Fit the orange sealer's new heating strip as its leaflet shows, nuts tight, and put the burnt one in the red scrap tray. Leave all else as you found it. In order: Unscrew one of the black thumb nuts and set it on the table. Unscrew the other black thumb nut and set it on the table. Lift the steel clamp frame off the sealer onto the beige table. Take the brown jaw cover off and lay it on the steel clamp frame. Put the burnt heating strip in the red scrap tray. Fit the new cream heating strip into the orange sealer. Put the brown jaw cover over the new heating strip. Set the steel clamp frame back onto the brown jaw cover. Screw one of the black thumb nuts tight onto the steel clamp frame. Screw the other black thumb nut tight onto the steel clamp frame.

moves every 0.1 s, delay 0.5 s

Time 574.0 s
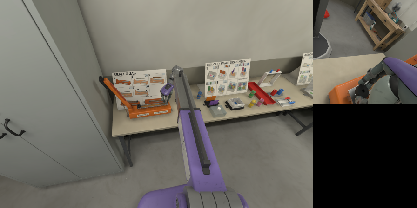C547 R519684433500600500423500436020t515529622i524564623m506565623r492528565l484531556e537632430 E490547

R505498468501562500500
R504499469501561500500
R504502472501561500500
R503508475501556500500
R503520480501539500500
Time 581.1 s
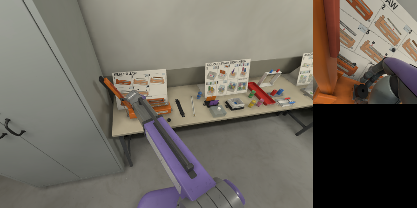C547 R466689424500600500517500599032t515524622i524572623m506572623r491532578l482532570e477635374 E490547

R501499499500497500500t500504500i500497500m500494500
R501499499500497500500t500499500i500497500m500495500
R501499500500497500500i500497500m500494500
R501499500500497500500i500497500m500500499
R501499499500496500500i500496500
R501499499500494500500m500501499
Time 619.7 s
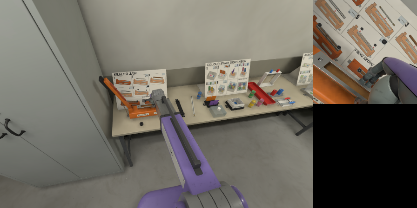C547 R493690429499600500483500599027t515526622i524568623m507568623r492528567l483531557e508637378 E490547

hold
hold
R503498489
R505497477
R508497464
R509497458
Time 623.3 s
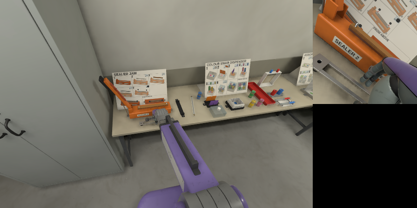C547 R497706404499600500483500599039t515520622i524574623m507574623r492528567l483531558e513649354 E490547

R492489545r499501503l500501502
R492498549500500499500r499501503l500501502
R492500544l500501504
R495506532501500499500l500501502
R497512519l500501502
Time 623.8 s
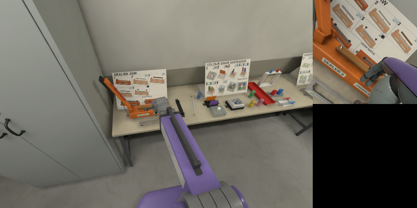C547 R497685408499600500483500599038t515521622i524574623m507574623r492530574l482531565e512632356 E490547

R500511507l500500502
hold
R501500499
hold
hold
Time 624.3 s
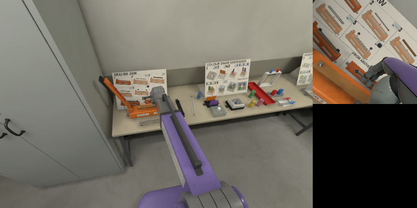C547 R493685428500600499483501598038t515521622i524574623m507574623r491531578l482532569e508631376 E490547

hold
R501506499
R501512499
R501515499
R501513499
R501509499
hold
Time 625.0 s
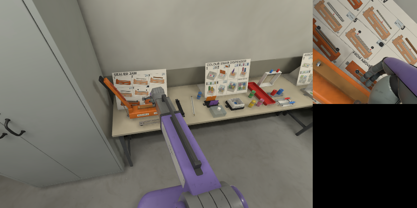C547 R493687429500600500483500599038t515521622i524574623m507574623r491531578l482532570e507634378 E490547

hold
hold
Rt500503500i500495500m500496500
Rt500505500i500493500m500495500
Ri500493500m500495500
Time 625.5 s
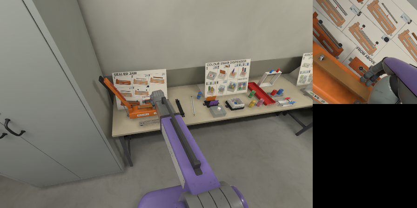C547 R493693429500600500483500599038t515521622i524574623m507574623r491531578l482532570e508639378 E490547

Rt500504500i500493500m500494500
Rt500504500i500493500m500495500
Rt500504500i500493499m500495500
Rt500504500i500498500m500494500
Rt500500499i499498500m500499500
Rt501508498i499495499m499496498r500500498l501500500
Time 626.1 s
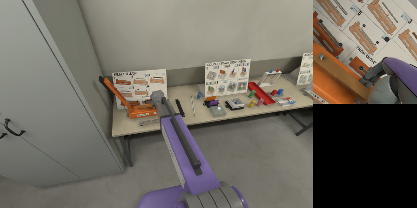C547 R493694429500600500483500599029t515525622i524568623m507569623r491531578l482532570e508639378 E490547

Rt501516495i498490498m499492496r501499496l501499497
Rt502521493i498487497m499489495l502499496
Rr500499496
R501498499t502521493i498487497m499489496r500499496l502500496
R501496499t502521492r500499496l501499496
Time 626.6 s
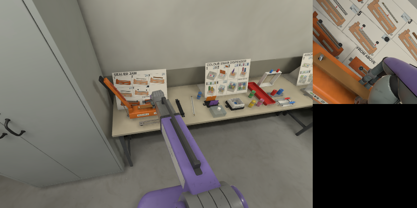C547 R493694429500600500483500599021t515528622i524564623m507564624r491531578l482532570e508639378 E490547

R501495499r500499496l501499496
Rr500499496l501499496
Rr500499496
hold
Rr500499496l500501498
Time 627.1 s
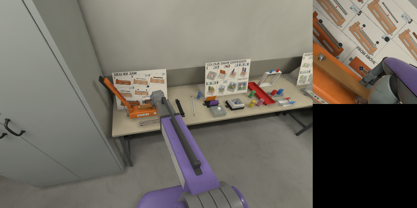C547 R493694429500600500483500599018t515530622i523563623m506563623r492530574l483531565e508639378 E490547

R501498499
R501494499r500500496
R501490499r500500497l500501499
R501487498
R501487498i499488497m500490496r500500497
R501485499
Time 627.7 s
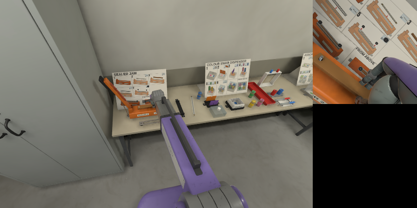C547 R493693429500600500483500599018t515530622i523562623m505563623r492528568l484530559e507638378 E490547

R500485500
R501490500
hold
hold
hold
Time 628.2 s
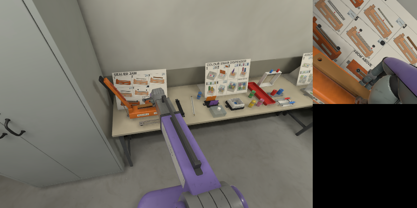C547 R493688429500600500483500599018t514529622i524562623m506563623r492528565l483531557e508635378 E490547

R502498489
R504497478
R506497466
R508498460
R508500457500501500500
R508503459500503500500
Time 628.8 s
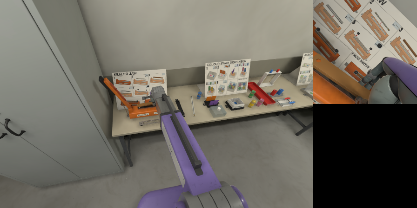C547 R493685429500600500483500599018t514529622i524561623m506563623r492528565l483531556e508632378 E490547

R506513468
R504523478500502500500
R502533489
R501538496
R501535499
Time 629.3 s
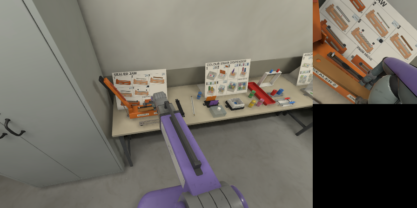C547 R495685414500600500483500599018t514529622i524561623m506563623r492528565l483531556e510631363 E490547

R501528500
R501520500
R501514500
R501507499
hold
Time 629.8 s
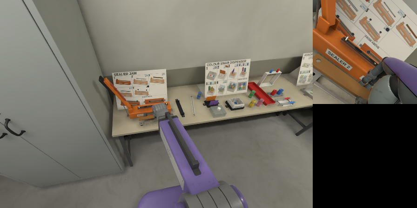C547 R497697404500600501486499599018t514529622i524561623m506563623r492528565l483531556e511641353 E490547

hold
hold
R501500500t503517494i498492498m500493497
Rt501506498i499497499m500498499r500500499
Rt500499500i500501500m500501500r500500499
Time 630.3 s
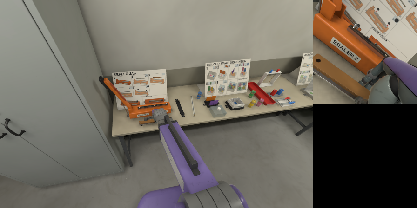C547 R497707404500600501486500599018t514529622i524561623m506563623r492528565l483531556e511649354 E490547

R501499500r499500500
Ri500501500m500501500r499500500
R500498500t500499500i500501500m500501500r500500499
R500497499t500498500i500503500m500503500r500500499
R501494499t501494500i500509500m500506500r500500503l500499504
R501486499t501495500i500508500m500506500r500501506l499500505
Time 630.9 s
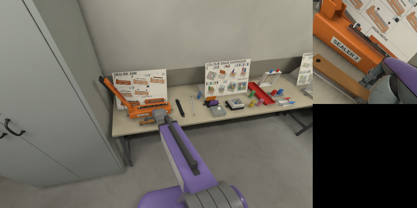C547 R497707404500600500486500599020t514527622i524562623m506563623r492528565l483531556e511649354 E490547

R501475500t501498500l500500505
R500462500t500501500i500501500r499503506l500501509
R500454501t500502500r499502507l500501507
R499456510
R497465521500499500500r500501503
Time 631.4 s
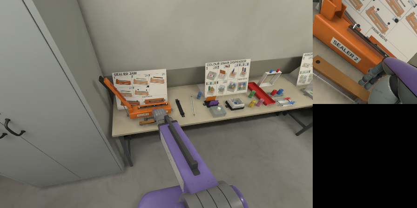C547 R497706404500600500486500599027t514525622i524566623m506567623r492528566l483531557e511648354 E490547

R495479536500498500500l500501502
R493491545500498500500r500500501l500501502
R493499547500498500500l500500503
R493501541500498500500l500500502
R496506528
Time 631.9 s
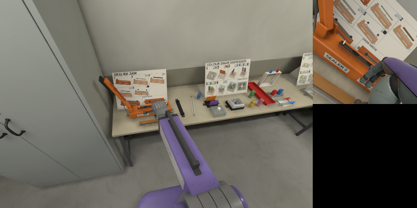C547 R497689405500600500486500599033t515523622i524571623m506571623r491531576l482532567e511635354 E490547

R498512516
R500510506501500501500
hold
R501500499
hold
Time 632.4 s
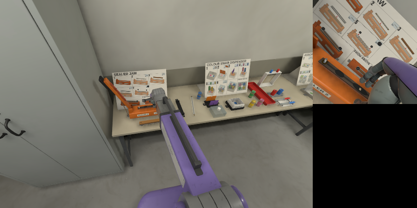C547 R493684425501600500483501599033t515523622i524571623m506571623r491531579l482532570e508631374 E490547

hold
hold
R501505499t500501500
R501512499
R501515499
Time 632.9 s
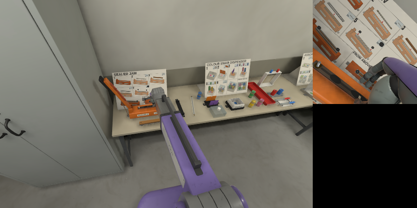C547 R493688429500600500483500598033t515523622i524571623m506571623r491531579l482532570e508634378 E490547

R501513499
R501508498
hold
hold
hold
Rt500504500i500496500m500496500
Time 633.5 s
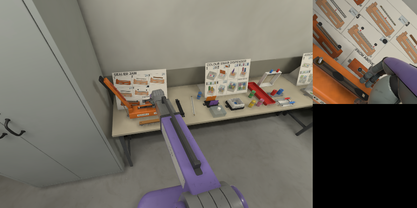C547 R493692429500600500483500598032t515524622i524571623m506571623r491531579l482532570e508637378 E490547

Rt500505500i500494500m500495500
Rt500505500m500495500
Rt500505500i500494500m500495500
Rt500505500i500494500m500495500
Ri500495499m500495500
Rt500505500i500495499m500495500
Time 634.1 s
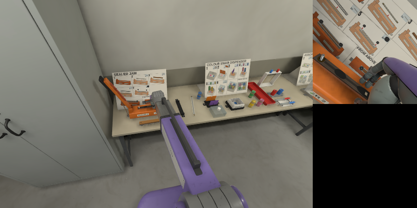C547 R493694429500600500483500598028t515526622i524569623m506569623r491531579l482532570e508639378 E490547

Rt500505500i499500500
Rt500504498i499499500m500497499r500500499
Rt501512495i499495499m500494497r500499496l501500498
Rt502519492i498490498m499490495l501499496
Rt502519491i498490497m499489494r500499496l502499496
